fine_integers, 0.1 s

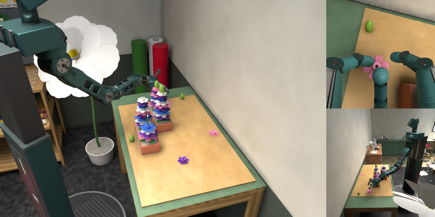R 746 7 852, 57 -44 -69, -72 -67 -18, 32, tips 0 -22 144, 25 15 153, 19 -11 99. Base. Camera -376 -1027 1731, 61 57 -55, 68 -74 -1
74640,729,85242,24778,-11983,11484,3209,0,-2228,14407,2545,1469,15308,1850,-1068,9911,0,0,0

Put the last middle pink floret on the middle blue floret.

74645,731,83132,24779,-11983,11482,3179,0,-2272,14449,2612,1466,15296,1860,-1031,9914,32,0,2
